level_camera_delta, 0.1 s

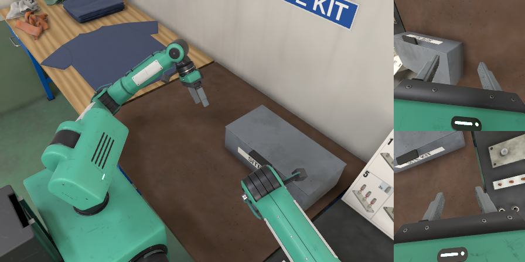R 183 784 488, 25 90 35, 53 17 -83, 62. L 0 815 953, 39 85 -36, -36 50 79, 77. Base. Camera 1012, -1 71 70, 100 2 0

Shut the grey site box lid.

R500500500 L500499500500499501500 B500500500
